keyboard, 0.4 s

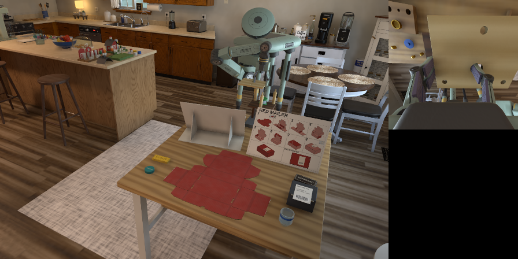R 476 597 1803, 0 100 0, -90 0 44, 77. Base. Camera 927, 1 48 88, 100 -2 0

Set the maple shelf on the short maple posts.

> d69 f3 s11 x9
